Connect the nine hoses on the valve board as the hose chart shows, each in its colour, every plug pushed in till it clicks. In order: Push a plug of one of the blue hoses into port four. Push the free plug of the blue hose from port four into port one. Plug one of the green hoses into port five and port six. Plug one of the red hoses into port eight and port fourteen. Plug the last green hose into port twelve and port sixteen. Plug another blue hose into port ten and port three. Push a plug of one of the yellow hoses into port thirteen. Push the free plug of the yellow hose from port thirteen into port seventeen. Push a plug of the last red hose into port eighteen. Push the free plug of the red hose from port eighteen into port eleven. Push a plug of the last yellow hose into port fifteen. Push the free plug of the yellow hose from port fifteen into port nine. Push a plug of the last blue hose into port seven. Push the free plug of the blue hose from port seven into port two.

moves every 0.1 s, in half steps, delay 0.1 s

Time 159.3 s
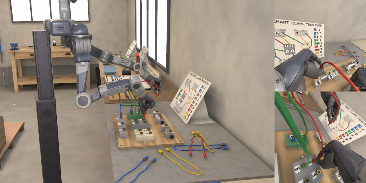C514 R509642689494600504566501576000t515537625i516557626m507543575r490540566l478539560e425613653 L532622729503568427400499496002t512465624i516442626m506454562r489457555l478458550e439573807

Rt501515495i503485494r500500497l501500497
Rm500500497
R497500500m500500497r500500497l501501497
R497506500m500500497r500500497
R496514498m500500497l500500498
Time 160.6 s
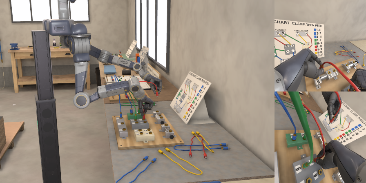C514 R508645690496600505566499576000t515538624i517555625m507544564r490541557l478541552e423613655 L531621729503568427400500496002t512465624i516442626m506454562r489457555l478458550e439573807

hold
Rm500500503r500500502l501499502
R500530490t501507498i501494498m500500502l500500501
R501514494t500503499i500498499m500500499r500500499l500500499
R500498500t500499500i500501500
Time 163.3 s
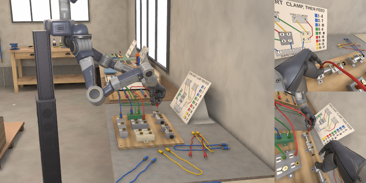C514 R525622674495600504564500577014t515527625i515567625m506543574r490541566l479539559e444601633 L532639729496570429401490496002t512465624i516442626m506454562r489457555l478458550e440580798

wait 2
R498498501
hold
L497502502t505484494i502514495
L497508502t504485495i501513496
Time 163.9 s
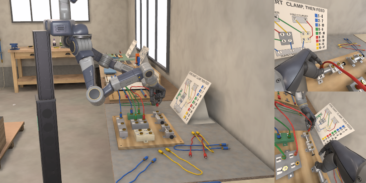C514 R525622674495600504564500577014t515527625i515567625m506543574r490541566l479539559e444601633 L532639729496570429401490496002t512465624i516442626m506454562r489457555l478458550e440580798

L496514501t504486495i501512496
L496514501497500500500t504487496i501511496
L498512501t504488496
L498512501
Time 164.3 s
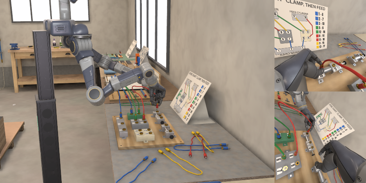C514 R525622674495600504564500577014t515527625i515567625m506543574r490541566l479539559e444601633 L532642729496569428401490496003t513465624i516441626m506454562r489457555l478458550e440582797

L496510501t503489497i502511497
L497510502
L496508501
L494510499t502488496
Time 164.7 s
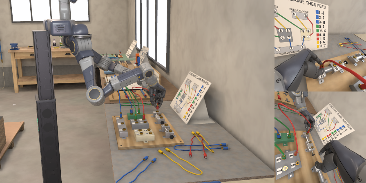C514 R525622674495600504564500577014t515527625i515567625m506543574r490541566l479539559e444601633 L532645729496569428401490496003t513465624i516441626m506454562r489457555l478458550e439584794

Lt502485495i501513495
L493508500t502484495i502515495
Lt502482494i502517494
Lt502480493i503519493
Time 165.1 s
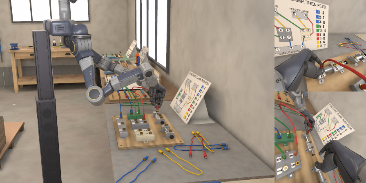C514 R524622674495600504564500577014t515527625i515567625m506543574r490541566l479539559e444601633 L532645729496569428401490496002t514465624i516441626m506454562r489457555l478458550e439584794

Lt502478492i503521492
hold
Lt502479492
hold
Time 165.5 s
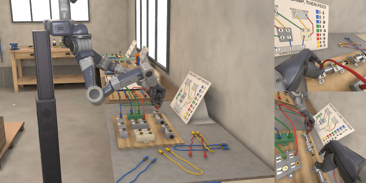C514 R524622674495600504564500577014t515527625i515567625m506543574r490541566l479539559e444601633 L532645729496569428401490496002t513465624i516441626m506454562r489457555l478458550e439584794

hold
Lt503473489i505526488
L493506500t503471488i505528487
L490508500t503471487
L490512500
L491516502
